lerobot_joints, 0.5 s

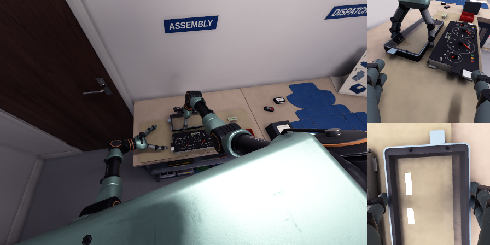R joints 29 0 47 16 -73 6, 564 -174 32, 5 27 -96, 98 -19 0, 120, tips 0 -69 146, 12 69 147, -12 69 147. L joints 11 -4 57 66 -71 -16, 478 -5 78, 15 -89 -42, -99 -16 0, 126, tips 0 75 145, 12 -74 147, -12 -74 147. Torso joints 933. Base. Head -20 60. Camera 117 -23 828, 47 -17 -87, -34 -94 0
{"right_j1.pos": 28.8, "right_j2.pos": 0.0, "right_j3.pos": 46.9, "right_j4.pos": 16.3, "right_j5.pos": -73.0, "right_j6.pos": 6.3, "right_grip.pos": 95, "right_thumb_x.pos": 0.0, "right_thumb_y.pos": -68.7, "right_thumb_z.pos": 145.8, "right_index_x.pos": 11.5, "right_index_y.pos": 68.6, "right_index_z.pos": 147.4, "right_middle_x.pos": -11.5, "right_middle_y.pos": 68.6, "right_middle_z.pos": 147.0, "left_j1.pos": 10.9, "left_j2.pos": -3.6, "left_j3.pos": 57.1, "left_j4.pos": 66.1, "left_j5.pos": -71.0, "left_j6.pos": -16.3, "left_grip.pos": 100, "left_thumb_x.pos": 0.0, "left_thumb_y.pos": 74.9, "left_thumb_z.pos": 145.2, "left_index_x.pos": 11.5, "left_index_y.pos": -74.1, "left_index_z.pos": 146.5, "left_middle_x.pos": -11.5, "left_middle_y.pos": -74.1, "left_middle_z.pos": 146.5, "t1.pos": 933.1, "forward.pos": 0.0, "left.pos": 0.0, "turn_left.pos": 0.0, "pan.pos": -20.1, "tilt.pos": 59.9}

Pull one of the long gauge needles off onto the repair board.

{"right_j1.pos": 26.4, "right_j2.pos": 0.0, "right_j3.pos": 56.5, "right_j4.pos": 15.8, "right_j5.pos": -79.9, "right_j6.pos": 8.4, "right_grip.pos": 100, "right_thumb_x.pos": 0.0, "right_thumb_y.pos": -75.7, "right_thumb_z.pos": 145.8, "right_index_x.pos": 11.5, "right_index_y.pos": 72.6, "right_index_z.pos": 147.3, "right_middle_x.pos": -11.5, "right_middle_y.pos": 73.6, "right_middle_z.pos": 147.0, "left_j1.pos": 11.0, "left_j2.pos": -3.6, "left_j3.pos": 57.0, "left_j4.pos": 66.1, "left_j5.pos": -70.9, "left_j6.pos": -16.3, "left_grip.pos": 100, "left_thumb_x.pos": 0.0, "left_thumb_y.pos": 75.2, "left_thumb_z.pos": 145.1, "left_index_x.pos": 11.5, "left_index_y.pos": -74.1, "left_index_z.pos": 146.5, "left_middle_x.pos": -11.5, "left_middle_y.pos": -74.1, "left_middle_z.pos": 146.5, "t1.pos": 933.2, "forward.pos": 0.0, "left.pos": 0.1, "turn_left.pos": 0.0, "pan.pos": -20.0, "tilt.pos": 59.9}
